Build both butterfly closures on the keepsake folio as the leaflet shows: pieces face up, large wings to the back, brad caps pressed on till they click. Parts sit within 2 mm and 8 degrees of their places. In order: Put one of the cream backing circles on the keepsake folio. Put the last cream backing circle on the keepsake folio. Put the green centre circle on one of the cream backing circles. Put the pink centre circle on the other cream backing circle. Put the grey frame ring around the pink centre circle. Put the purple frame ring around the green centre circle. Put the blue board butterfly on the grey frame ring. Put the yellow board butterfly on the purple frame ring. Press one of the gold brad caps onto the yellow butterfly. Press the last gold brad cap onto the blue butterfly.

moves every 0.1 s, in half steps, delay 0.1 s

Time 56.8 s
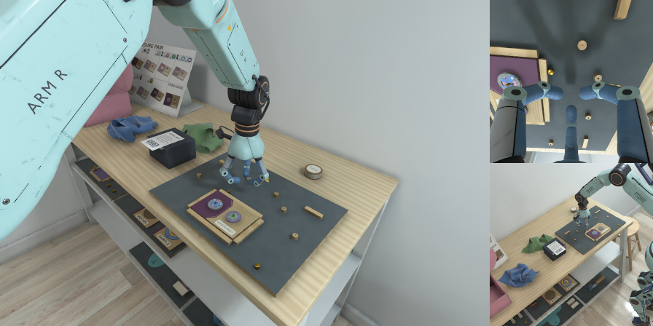C533 R502610397500600500595500530028t500478632i519511632m481511632e470493335

R537500538501584498500
R539500539501584498500
R537502538501582498500
R537504538500580500500
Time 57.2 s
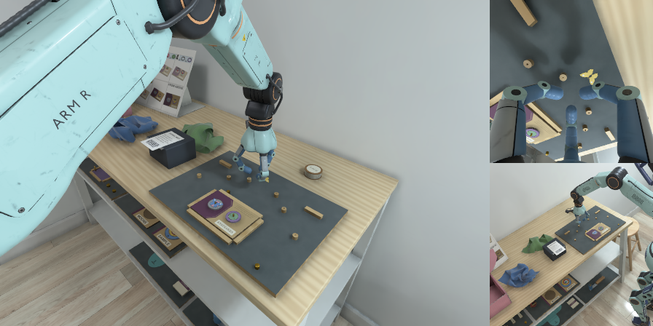C533 R512610406500600500592500461028t500478632i519511632m481511632e476504340

R534508535500576500500
R524520523501554498500
R514532513501532498500
R505524504
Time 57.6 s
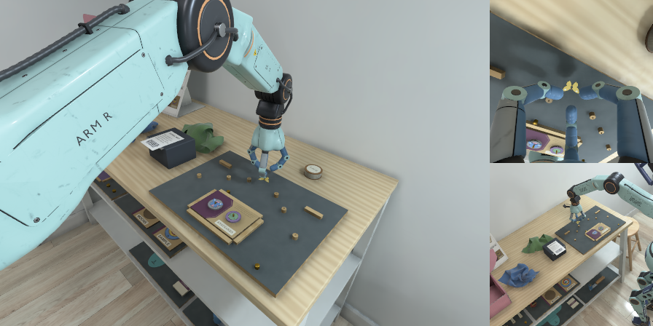C533 R517614411500600499568500427028t500478632i519511632m481511632e479513344

R501508503
R500500500
R500500500500500500500
hold
R500502500
R498510499
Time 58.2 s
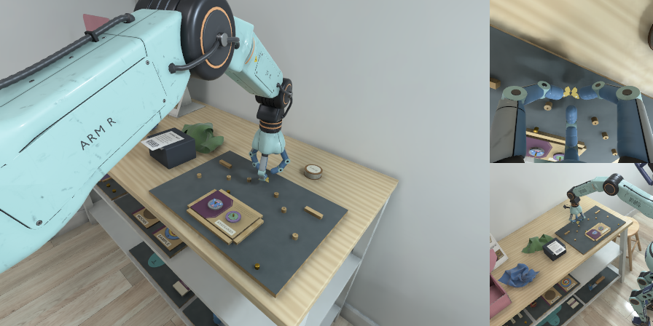C533 R517615412500600500567500426028t500478632i519511632m481511632e479514344

R498520499
R498522499
R500518500
hold
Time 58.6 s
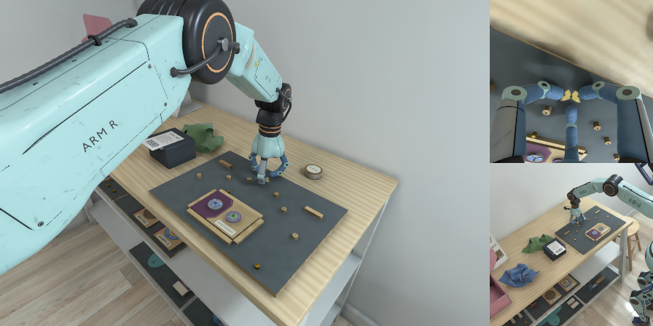C533 R517619412500600500567500426028t500478632i519511632m481511632e479516345

hold
Rt500505500i496498500m504498500
hold
hold
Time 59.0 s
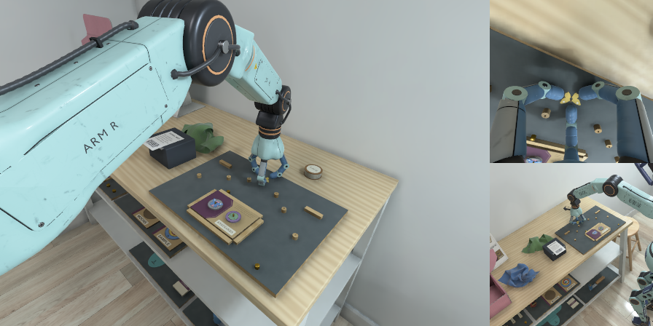C533 R517619412500600500567500426022t500481632i517510632m483510632e479516345

Rt500503500i496498500m504498500
Rt500503500i496498500m504498500
Rt500503500m504498500
Rt500504500i496498500m504497500
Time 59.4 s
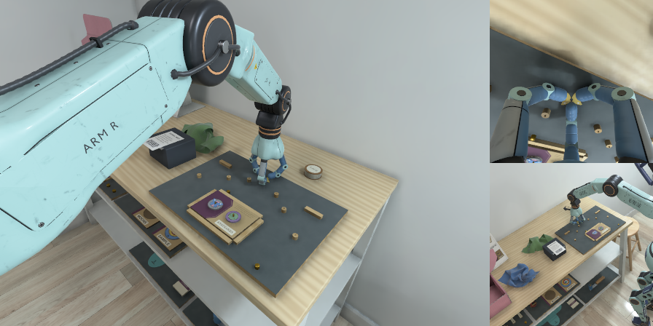C533 R517619412500600500567500426016t500484632i514508632m486508633e479516345

Rt500501499i498499498m502498498
Ri496498497m504498497
R500498500t500501498
R500486500
R498466499500496500500
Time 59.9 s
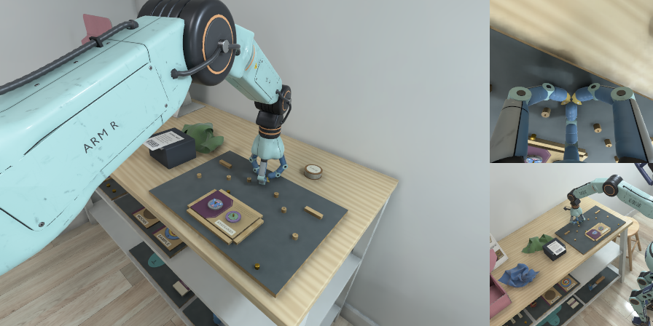C533 R517618412500600500567500426016t500484632i514508632m486508633e479515344

R496454494500488500500
R489460477500460500500
R480476459500430500500
R475490450500418500500
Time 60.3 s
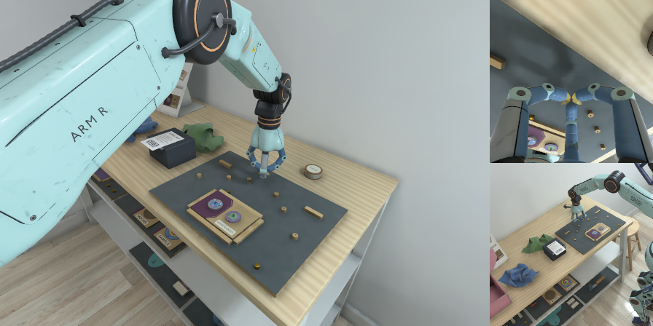C533 R515610407500600500586500449016t500484632i514508632m486508633e477505341

R475496450500416500500
R476500448499416502500
R476500448499416502500
R475500450500416500500
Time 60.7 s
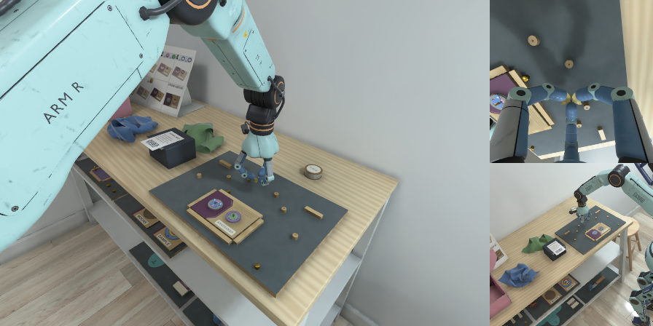C533 R509610396500600500600500510016t500484632i514508632m486508633e474495335

R475498450500416500500
R475500450497414501500
R475500450497414501500
R475500450500414500500
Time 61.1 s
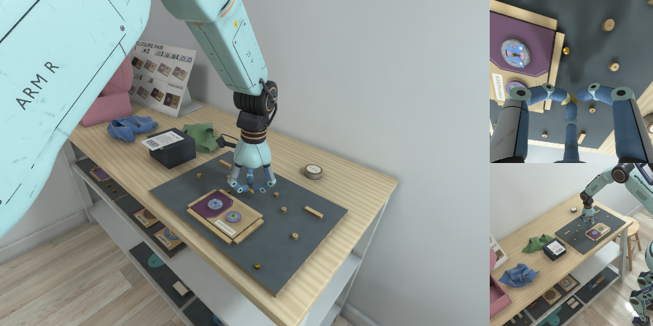C533 R504610386500600500579500561016t500484632i514508632m486508633e472489332

R476498448500416500500
R476500448499414502500
R475500450499414502500
R475500450500414500500
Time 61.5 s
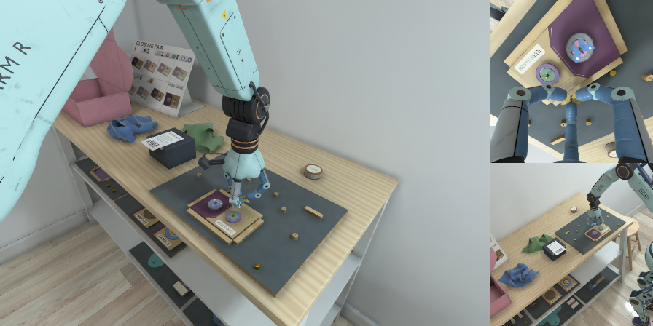C533 R498610374500600501519499598016t500484632i514508632m486508633e469481325

R476500453500420500500
R481506462498436499500
R489512477498460499500
R494510490499480502500
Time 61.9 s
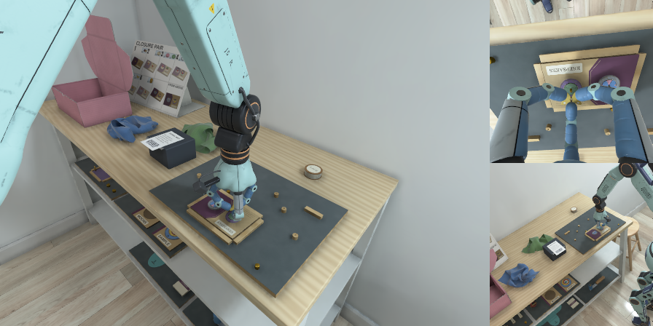C533 R494611366500600501473500596016t500484632i514508632m486508633e467478322

hold
hold
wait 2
R500502500
R500508500
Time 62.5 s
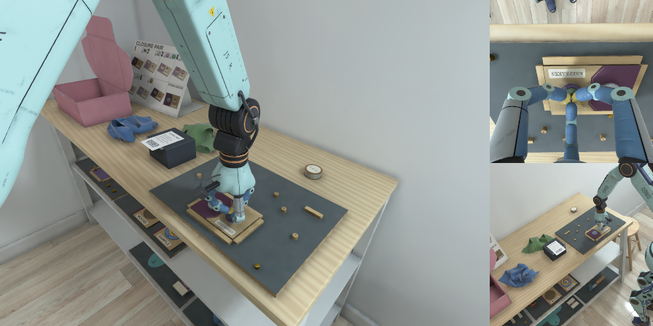C533 R494612366499600500470499595016t500484632i514508632m486508633e468478322

R500512500
R500514500
R500512500
R500508500
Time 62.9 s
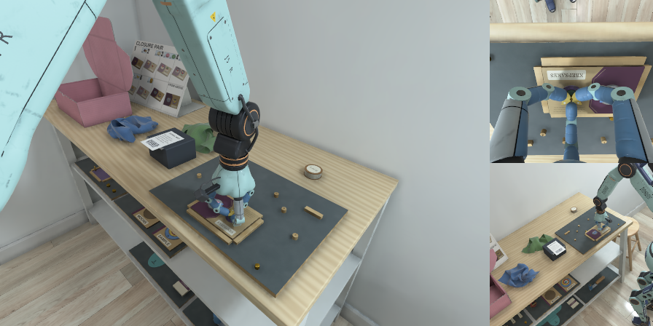C533 R494614365499600500470500595016t500484632i514508632m486508632e469480324

hold
hold
R500500500t500501499i498499499m502499499
Rt500500501i499500500m501500500
Rt500498500i502501500m498501500
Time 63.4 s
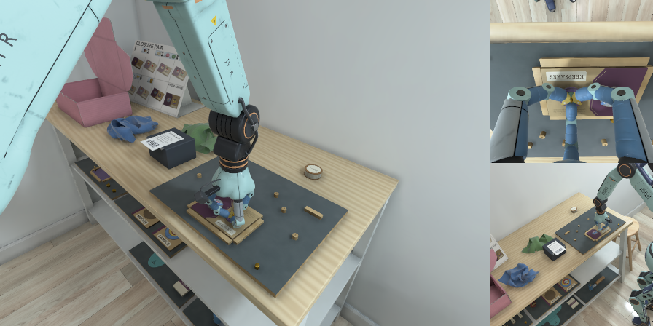C533 R494615366499600500470499595016t500484632i514508632m486508632e469480324

Rt500496500i504502500m496502500
R500496500
R502488496i503502500
R507478481t500499500
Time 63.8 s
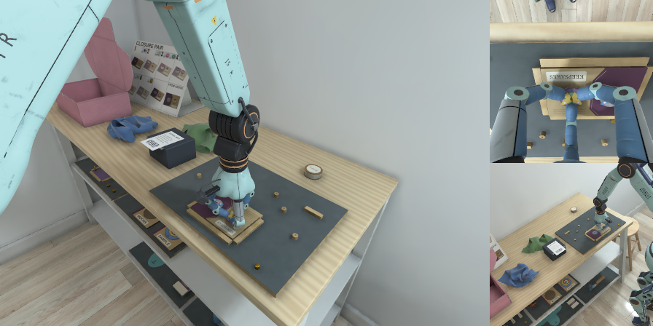C533 R494614366499600500470499595022t500480632i517509632m483510632e469480324

R517474460
R532482429
R543494403
R548500392
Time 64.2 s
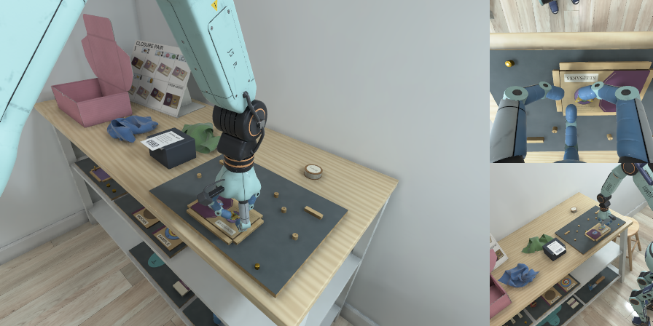C533 R498610357499600501470499595025t500480632i518510633m482510632e469475318

R545504398498502499500
R532520425
R517532455
R507526481
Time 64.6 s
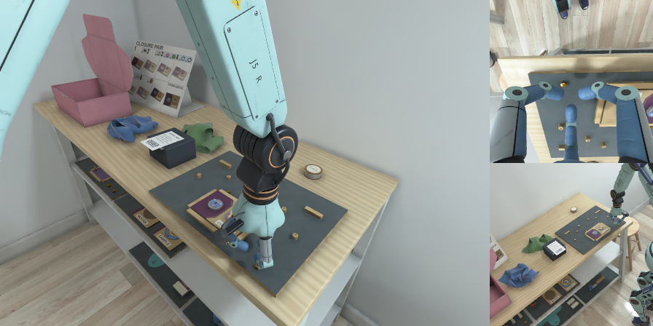C533 R507613335499600501471499596025t500480632i518510633m482510632e476474310

hold
hold
hold
R502510501
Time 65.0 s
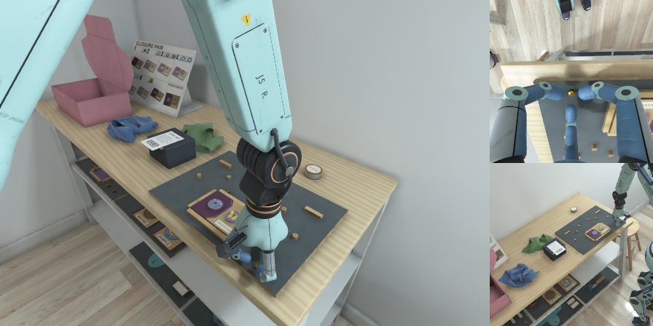C533 R508615334500600500471500596025t500480632i518510633m482510632e477475310

R502520501
R502522501
R499518502
hold
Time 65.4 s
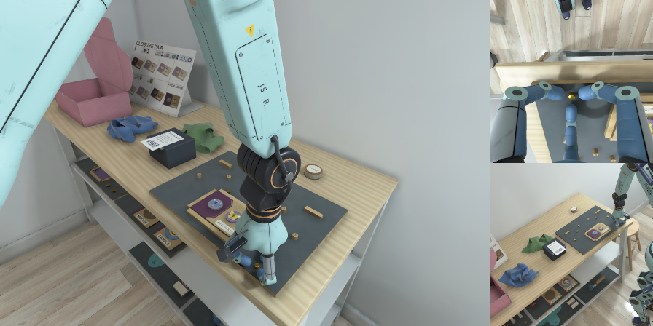C533 R508619334500600500471500596025t500480632i518510633m482510632e479477313

hold
hold
R500502500
R500504500
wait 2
Rt500505501i496498501m504498501
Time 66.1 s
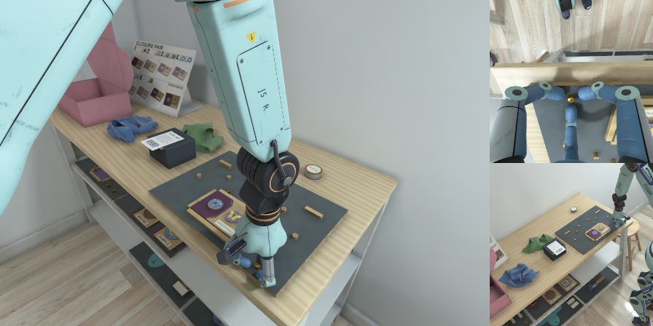C533 R508619334500600500471500596025t500480632i518510632m482510632e479478313

hold
Rt500505500
Rt500504500i495498500m505497500
Rt500504500i495497500
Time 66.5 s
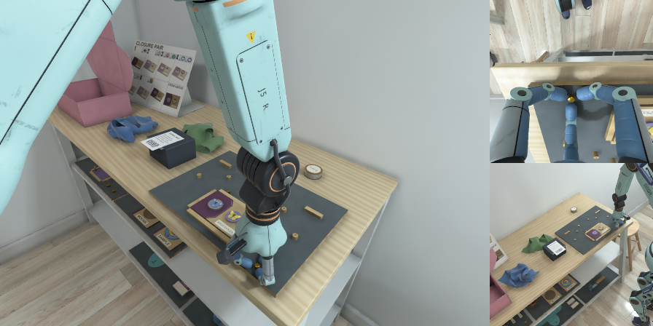C533 R508619334500600500471500596016t500485633i515508633m486508633e479478313

Rt500504500m505498500
Rt500504500i495497500m504498500
Rt500504500i495497500m504498500
Rt500504500m504497500
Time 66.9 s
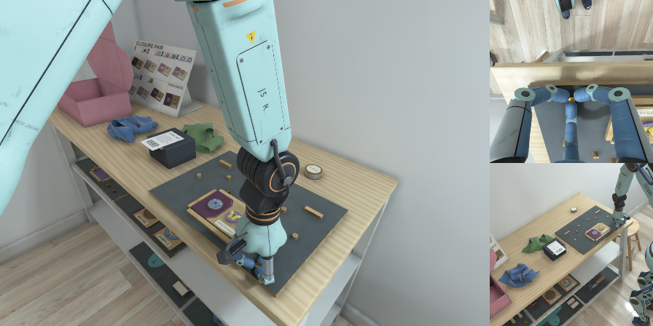C533 R508619334500600500471500596008t500489633i511506633m489506633e479478313

Rt500501498i497498497m503498497
Rt500505495i492496493m508495493
Rt500508493i488493489m513493489
R501500498t500509494
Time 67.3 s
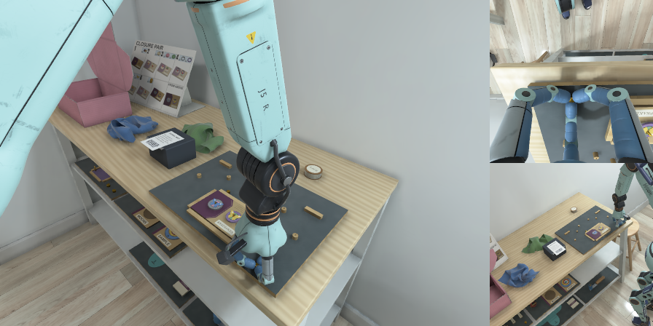C533 R508620334500600500471500596005t500490631i509505631m490505631e479478313

R501492498t500508495
R500478500
R499462502
R492458521
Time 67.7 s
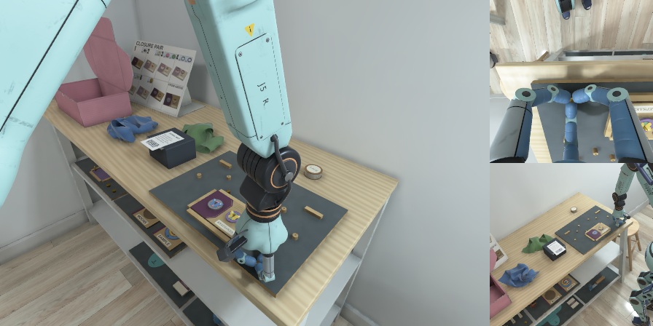C533 R508615334500600500471500596005t500490631i509505632m491505631e477475310

R479466552
R469480578
R463492589500498500500
R463500589
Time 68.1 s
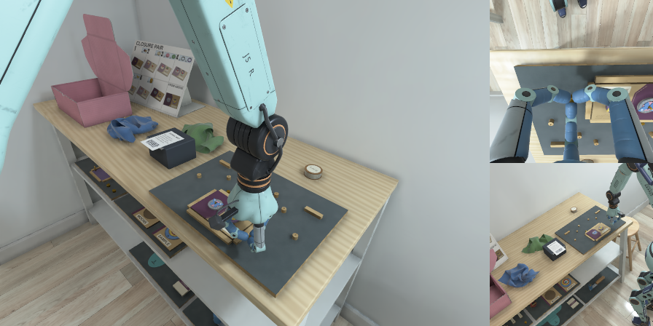C533 R502610349500600500470500596005t500490631i509505632m491505631e471474314

R463500589
R470504576
R479512552
R489512528
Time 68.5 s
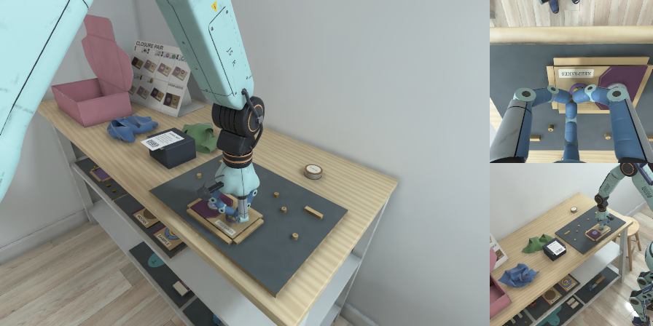C533 R495611365500600499470501595005t500490631i509505632m491505631e468478322

R497506510
R499502502
hold
hold
hold
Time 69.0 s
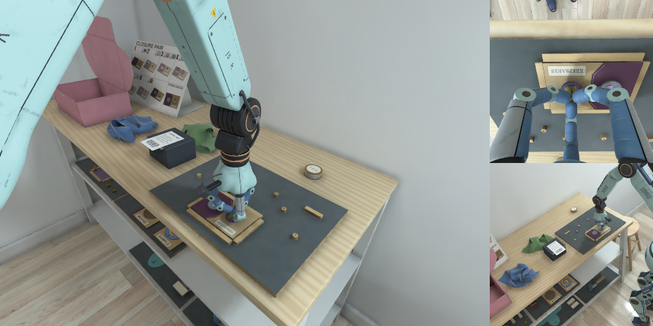C533 R495612366500600500470500595005t500490631i509505632m491505631e468479323

R501504498
R501510498
R500516500
hold
hold
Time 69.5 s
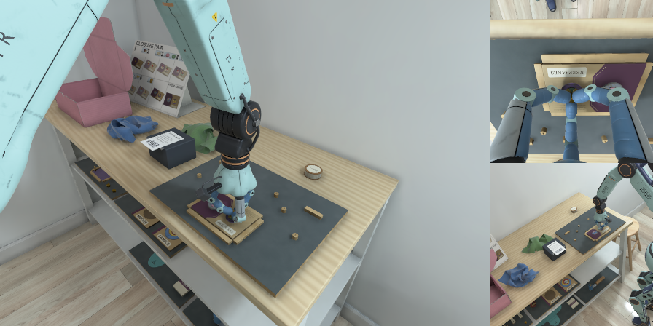C533 R495614366500600500470500595005t500490631i509505632m491505631e469480324

R500500500
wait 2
R500504500
R500508500
R500510500
R500512500
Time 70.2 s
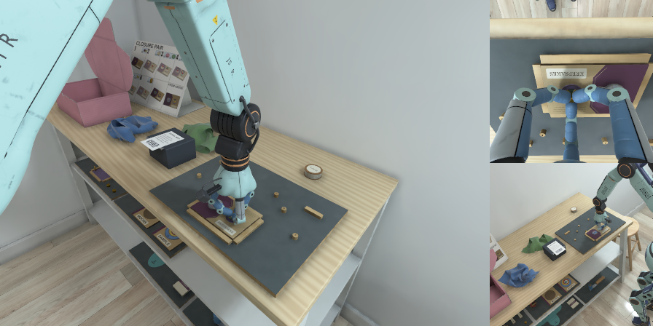C533 R495614366500600500470500595005t500490631i510505631m491505631e469480324

hold
hold
R500502500
R500494500
R500492500
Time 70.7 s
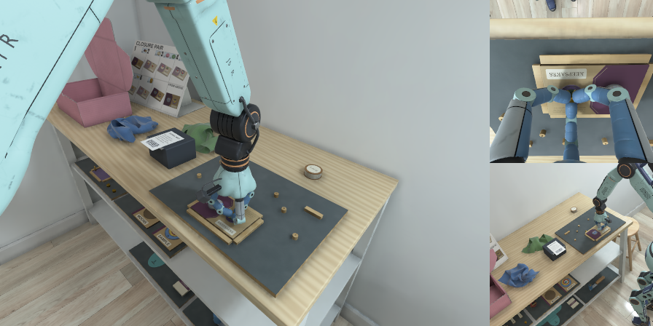C533 R495615366500600500470500595005t500490631i510505631m491505631e469480324

hold
hold
hold
R500502500t500506496i491495494m509495494
R500504500t500502499i497498498m503498498
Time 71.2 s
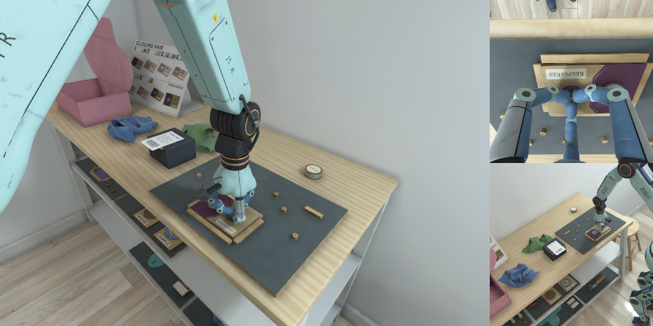C533 R495614366500600500470500595005t500490631i510505632m491505631e469480324

Rt500499500i501501500m499500500
R500496500t500497500i503502500m497502500
R500488500t500495500i505503500m495503500
R499482502500496500500t500491500i507504500m493504500
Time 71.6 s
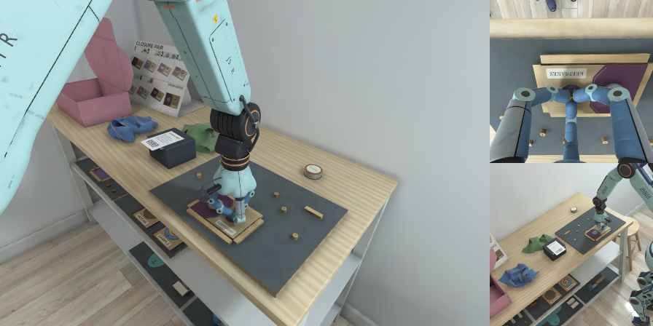C533 R495613366500600500470500595009t500488632i511506632m489506632e468479323

R498482519498484504500t500493501i505503501
R496486545497466505500m497502501
R493492574497444510500
R490500593496428513500
